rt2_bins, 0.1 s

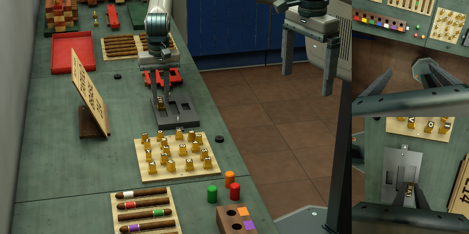R 539 -334 52, 0 0 -100, 93 -36 0, 26. L 460 248 325, 0 0 -100, 0 -100 0, 128. Base. Camera 1361 1184 921, -44 -76 -48, -86 51 -3

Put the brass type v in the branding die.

0 130 131 132 128 128 128 203 128 128 128 128 128 128 0 128 128 128
